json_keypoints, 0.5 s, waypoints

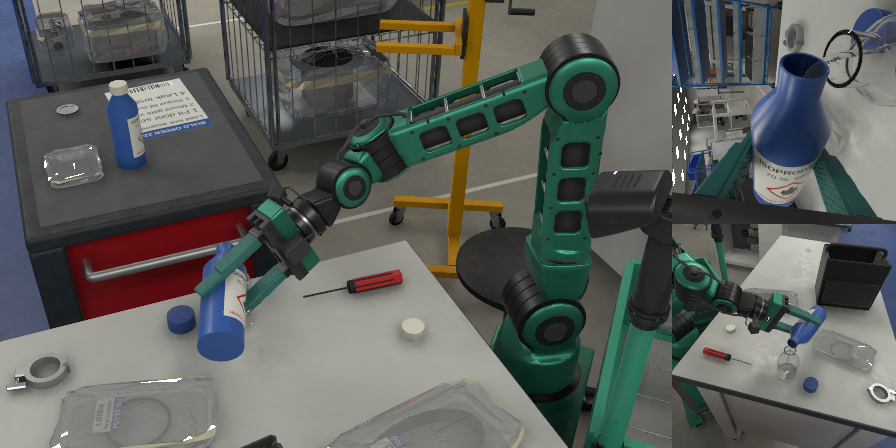R 698 332 1144, 42 81 -41, -33 -29 -90, 64. Camera 170 1099 1951, 32 -74 -59, -92 -39 0
{"arm": {"points": [648.1, 235.2, 1193.3, 712.3, 344.2, 1181.1, 684.6, 320.0, 1106.0]}}

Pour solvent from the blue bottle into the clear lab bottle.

{"arm": {"points": [643.5, 241.9, 1189.4, 707.8, 346.2, 1161.8, 688.7, 314.7, 1097.6]}}
